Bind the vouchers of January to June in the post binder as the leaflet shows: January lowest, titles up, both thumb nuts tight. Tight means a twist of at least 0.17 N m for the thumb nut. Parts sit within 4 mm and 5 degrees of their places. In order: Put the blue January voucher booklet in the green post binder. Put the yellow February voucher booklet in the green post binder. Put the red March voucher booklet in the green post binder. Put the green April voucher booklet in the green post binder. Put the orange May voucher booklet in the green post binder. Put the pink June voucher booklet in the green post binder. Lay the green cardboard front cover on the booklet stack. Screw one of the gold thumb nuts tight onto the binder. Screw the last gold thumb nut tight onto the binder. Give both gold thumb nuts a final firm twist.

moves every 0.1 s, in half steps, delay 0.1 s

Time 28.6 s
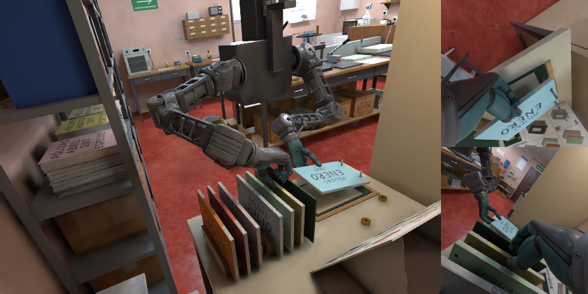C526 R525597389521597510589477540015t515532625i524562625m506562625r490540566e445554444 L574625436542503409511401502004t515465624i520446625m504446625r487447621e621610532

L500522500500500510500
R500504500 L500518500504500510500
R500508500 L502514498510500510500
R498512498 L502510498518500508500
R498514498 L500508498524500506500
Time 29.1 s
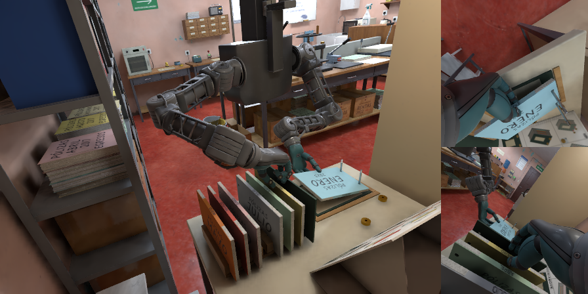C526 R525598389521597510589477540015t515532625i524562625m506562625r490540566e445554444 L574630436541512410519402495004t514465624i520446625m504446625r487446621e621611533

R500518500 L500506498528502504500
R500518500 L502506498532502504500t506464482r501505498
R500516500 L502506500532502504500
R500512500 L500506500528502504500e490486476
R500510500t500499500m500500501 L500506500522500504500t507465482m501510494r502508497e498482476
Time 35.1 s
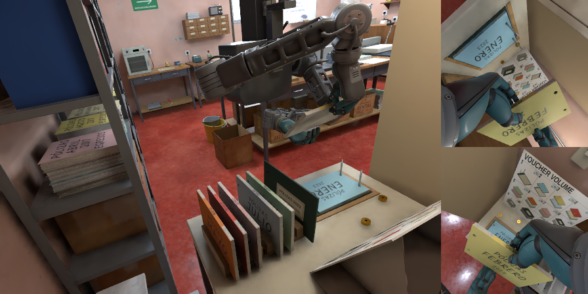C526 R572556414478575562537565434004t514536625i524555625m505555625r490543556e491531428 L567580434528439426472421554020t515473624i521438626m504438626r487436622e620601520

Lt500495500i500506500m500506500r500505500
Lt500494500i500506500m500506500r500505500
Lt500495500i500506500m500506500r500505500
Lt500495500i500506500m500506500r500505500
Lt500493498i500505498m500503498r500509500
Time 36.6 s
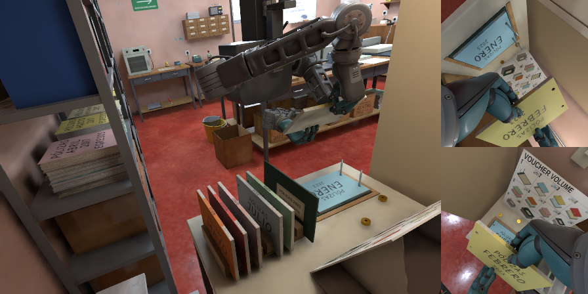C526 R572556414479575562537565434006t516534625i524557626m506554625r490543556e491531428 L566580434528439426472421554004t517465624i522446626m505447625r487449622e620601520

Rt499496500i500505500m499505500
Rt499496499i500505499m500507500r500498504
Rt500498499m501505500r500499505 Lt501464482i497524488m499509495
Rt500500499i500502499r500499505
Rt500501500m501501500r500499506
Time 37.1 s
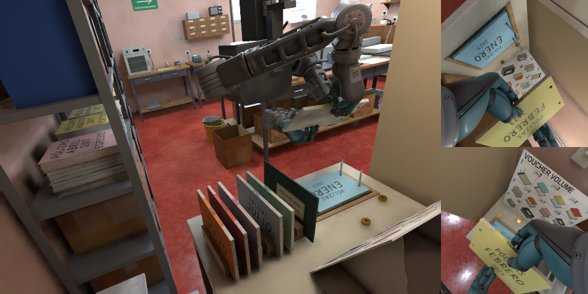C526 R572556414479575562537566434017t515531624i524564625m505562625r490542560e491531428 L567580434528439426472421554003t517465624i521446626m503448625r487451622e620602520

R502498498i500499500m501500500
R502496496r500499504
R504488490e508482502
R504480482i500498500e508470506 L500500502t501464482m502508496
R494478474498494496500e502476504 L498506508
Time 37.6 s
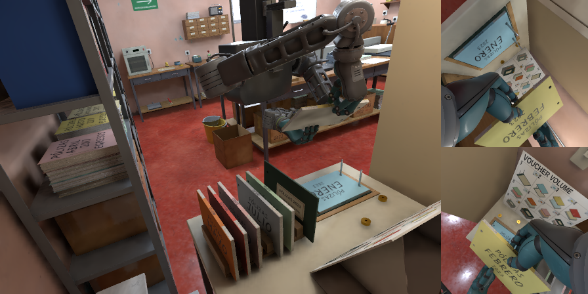C526 R572554412478575563537566434017t515531624i524564625m506562625r490540566e493528429 L567580434528439426472421554003t517465624i521446626m503448625r487451622e620601520

R478484466496486490500i499498500 L498514514502500502500
R450502462492474482500i500498500 L498520516508500504500
R422520460488462474500i500499500 L500526514516500508500
R402534458486454470500 L504530508524500512500
R392540456484452468500e380540524 L508530502530498514500t500464482m501507497
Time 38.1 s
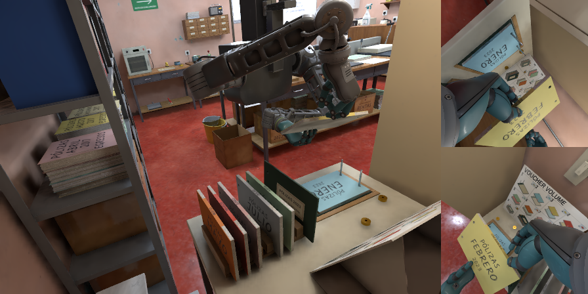C526 R557556401478584550564551443015t515531624i524561625m506562625r490540566e477532430 L567587437531450419477414545003t517466624i521446626m504448624r487451621e620604524

R390542456484450466500e386540532 L512530500532498514500
R390542458486448466500e400544536 L514528498532500514500
R390544458486448466500e410540540 L514530496534500516500e502498498
R390544456484448464500 L514530496534500516500e508486488
R388542454484450464500 L514528496532498514500e506488490
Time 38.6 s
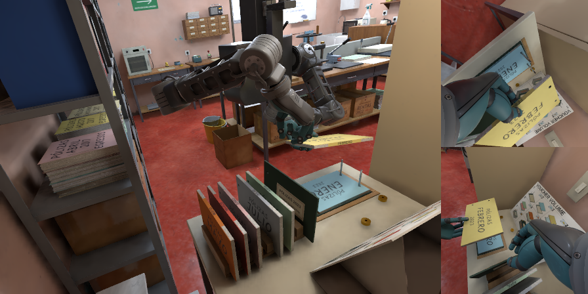C526 R526569388490596526596516479015t515531624i524561625m506562625r490540566e451542440 L571597436537484408491401513004t517466624i521446626m505448625r487451621e620605524

R388542454484450466500 L512532496530498514500e506492492
R388544456484448466500 L510534496524500512500t499464482r501505498e510490490
R390544456484448466500 L508534496516500508500e510494496
R392546456484450466500 L506532498508500504500
R398548458484452470500 L502532500504500500500
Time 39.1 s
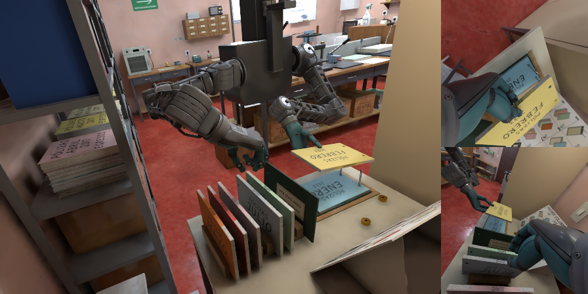C526 R500579377510599513597488519015t515531624i524561625m506562625r490540566e443547445 L573606436538502408498400497004t517466624i521446626m505448625r487451622e621604523

R418552468488462476500 L500526500
R446554478492472484500 L502514498
R472556488496484492500 L502506498
R490554494498494498500 L500502500
R498542498
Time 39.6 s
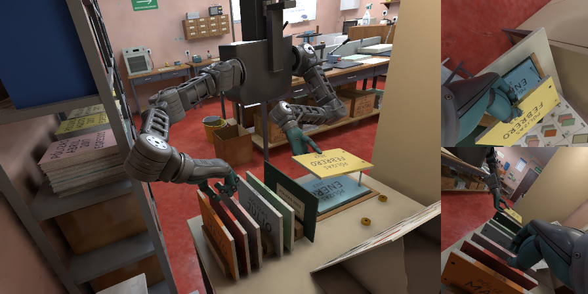C526 R487593372521597510589476540015t515531624i524561625m506562625r490540566e449551441 L573610436538503408498400496004t517466624i521446626m505448625r487451622e622605524

R500528500 Lt498464482m500506497r501506497
R502512500
hold
hold
R500500500
hold
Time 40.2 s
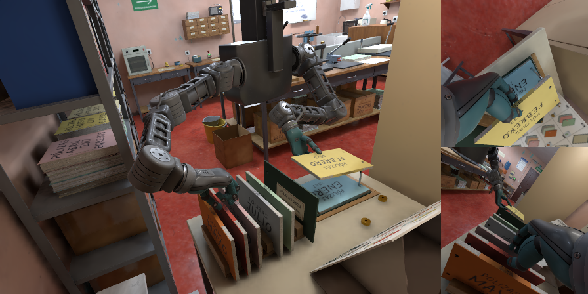C526 R487597372521597510589477540015t515531624i524561625m506562625r490540566e449552441 L573610436538503408498400496004t516466624i521446626m504448625r487451622e622605524

L500502500
L500504500
L500508500502498498500t498464482r502507497
L500510500504498496500
L500514498504500494500
L502514498504500494500
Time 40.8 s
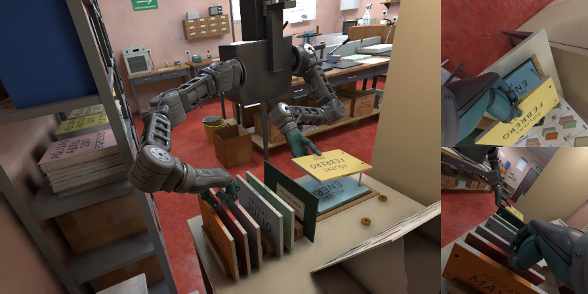C526 R487597372521597510589477540015t515531624i524561625m506562625r490540566e449552441 L573612436539504408496400494004t516466624i521446626m504448625r487452622e621605524

L502514500
L500514500502498498500
L500516500500498504500
L500514500496500508500
L500512500494500512500
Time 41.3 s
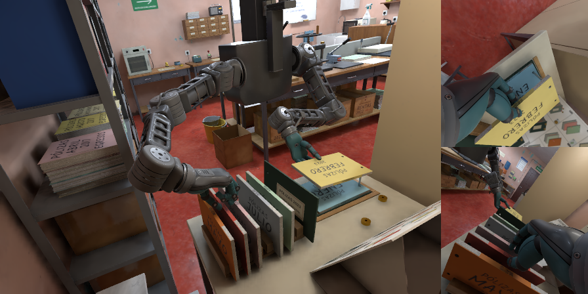C526 R487597372521597510589477540015t515531624i524561625m506562625r490540566e449552441 L573616436539505408497400493004t516466624i521446626m504448625r487452622e621606525

L500512500494500514500t497464482m500505498r502507496
L500510500494500514500
L500510500494500512500
L500508500496498510500
L500506500496498506500
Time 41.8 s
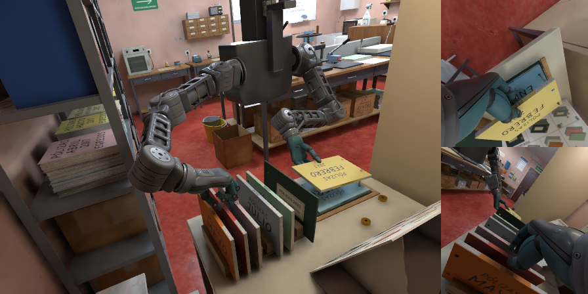C526 R488597372521597510589477540015t515531624i524561625m506562625r490540566e449552441 L573619436539506408508400497004t514467624i521448625m504448625r488450622e622608529

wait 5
L498498500
hold
hold
hold
L498502500
L498506500500500502500
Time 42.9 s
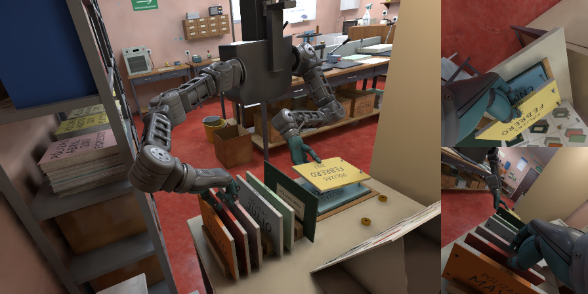C526 R488597372521597510589477540015t515531624i524561625m506562625r490540566e449552441 L573620436540505408509400498004t514467624i521448625m504448625r488450622e622608529

L500512500500500504500t500463481i498521489m500504498
L500518500498500504500
L500522500498500504500
L500524500498500506500
L500522500500500508500
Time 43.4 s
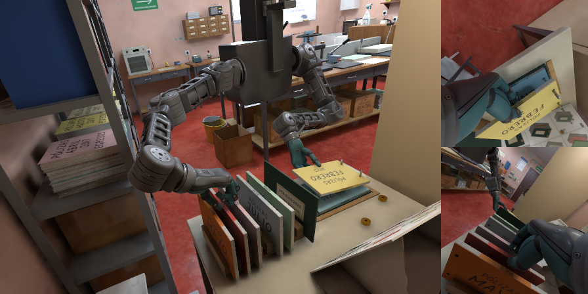C526 R488597372521597510589477540015t515531624i524561625m506562625r490540566e449552441 L573624436539506408513401499004t514467624i521448625m504448625r488450622e622609531

L500520500500500510500
R500504498 L500516500504500510500
R500508498 L500514500508500508500
R500512500 L500508498516500506500
R500514500 L500504498522500506500
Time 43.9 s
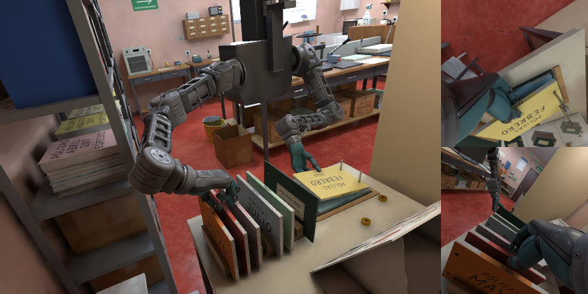C526 R488598372521597510589477540015t515531624i524561625m506562625r490540566e450553441 L573629436539515409520402492004t514467624i521448625m504447625r487448623e622610532

R498516500 L500502498526502504500
R500518500 L500502498528502504500t502463482i498520490m501505498r502512494
R500516500 L500502498528502504500
R500512500 L500502498526502504500e492484476
R500512500 L500504500520500502500e500482476
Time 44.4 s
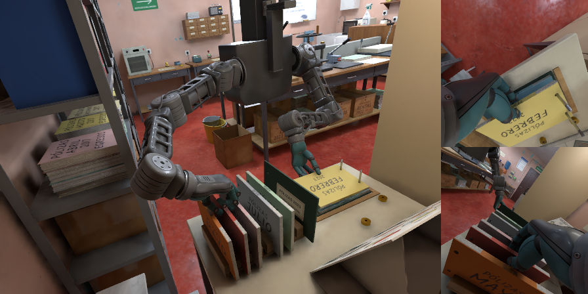C526 R487601372521597510589477540015t515532624i524561625m506562625r490540566e450554441 L573630435536537415522408469004t513466624i521448625m504447626r487446624e619607527

R500514502 L500504502514500502500m500506497r503515492
Rm500500501
Le504496496
R500512502500500504500m500500501 Lt504464482r501514492
L502504502
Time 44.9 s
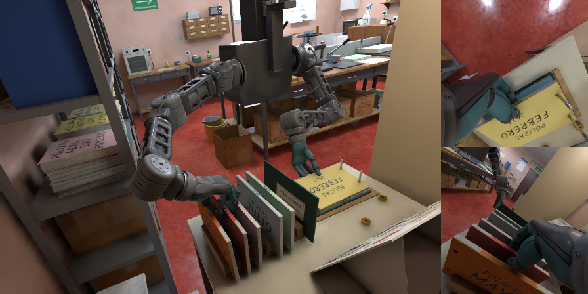C526 R488602372521597509589477540013t515533624i524561625m506562626r490540566e450554441 L573630435536542417523410464004t513466624i521448625m503446626r487445623e620605524

hold
Lr503515492
Rt500503501i500495500m500495500 Lt503470487i499517492m501505498r503510495
R498502502 L500502500502500502500t501488496i500506497m500502499r502505498
Rt500504500i500495500m500494500 L500500500504500502500t500501500i501499500m500499500r500499500e508490492
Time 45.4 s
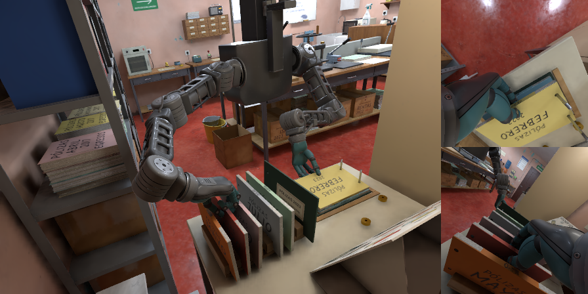C526 R487603372520598509589478540009t515535625i524558626m506558626r490540566e450554441 L573630436536543417523410463005t512466624i518447625m503446626r486445623e620605524

Rt500501500i500496500m500499500 L502498498506500504500t500503500i502497500m500497500r499497500e512484486
Rt502512496i499495498m500495497r500500499 L502492498508500504500t500504500i501495500m500495500r499495500e512482486
Rt503523491i498490496m499490494r500500497 L502490498510500506500t501513500i500482500m500484499r500487498e510482486
Rt504532485i497487493m499486492 L502488498510502506500t502515500i500475499m500475499r501483498e510480484
Rt504530486i497486494r500500497 L502490500512502506500t502510500i500482499m501483498r502485497e508482486
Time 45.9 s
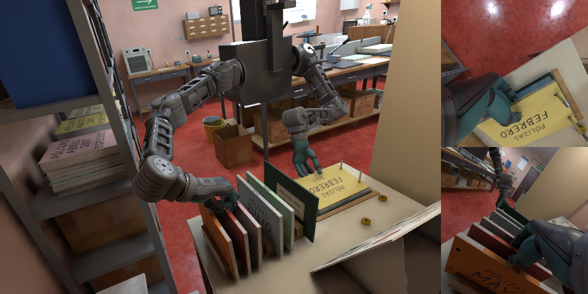C526 R487603372520597510589478540005t515537624i524557625m507557625r490541563e450554441 L573629435534550420526414457032t513478624i521431626m503432625r486431622e623600520

Rm499486493r500500497 L500492504512502506500t501503500i500493499r502487497e508484486
R500494500 L498500508512500506500i500497501m501495500r503492497e508486490
R500486500i497485494r500500497 L496502510508500504500m500500501r502497499e508488492
R500470500498500504500 L494500514i500500501m500503501r500504501e510490496
R500452500496500508500m497485492r500501497 L492496522498500498500t501499500i500502500r499507502e512494500
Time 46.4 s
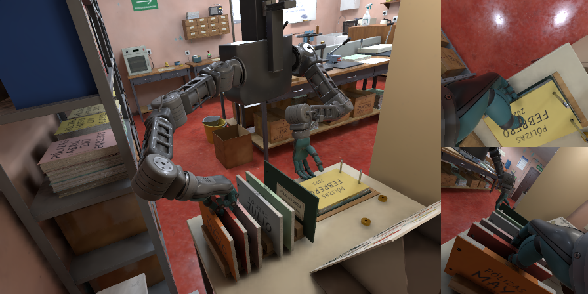C526 R487600372519598509589479540004t515538624i525557625m508557625r490541559e449553441 L573628438532558425529419450043t514481624i521423626m504423625r489419620e625597517

R502428500492500514500 L488488530494500496500m500503500e512498504
R504412502490500520500 L486482534490500496500i500502500
R504398500490500522500i496486494r500501498 L484476534486500494500
R504392500494500518500e504464494 L484474528482498490500
R508394504498504512500e510464494 L486472520476498486500
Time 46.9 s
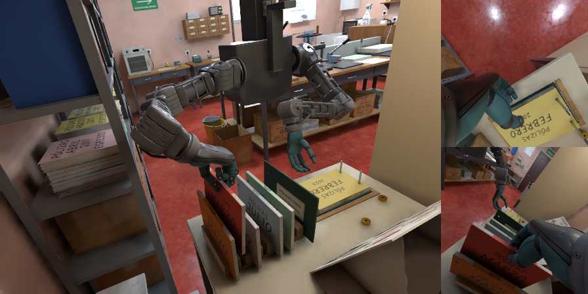C526 R488575372502600502591497541004t515537624i524557625m507557625r490542556e448545442 L569622446536545418524411461040t515481624i521426626m504426625r488425621e627597518

R516402508500508508500 L488470510472500482500
R540426518504518510500 L490472506470500480500
R566452530508530514500 L490472504468500480500
R584474540510540520500 L490470506468500482500
R594488546512546522500 L490472506470500482500
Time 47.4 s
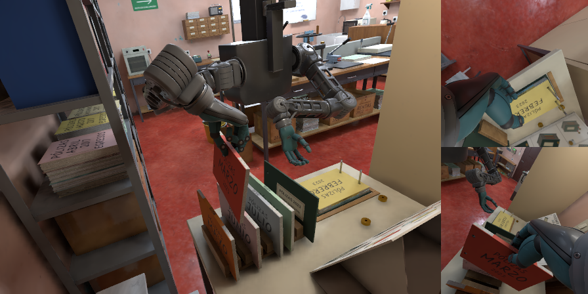C526 R500561378492599507597506522004t515537624i524557625m507556625r490542556e448541442 L567614447540518410509402485040t515481624i521426626m504426625r488425621e627594516

R600494546512550524500 L490472504470500480500e490498494
R602494546512550524500 L490472502468502480500e484510502
R602492546512550524500 L490472502468500480500e484516506
R600494546514550524500 L492472502468500480500e484514506
R600494546514550524500 L492470502468500480500e486514506
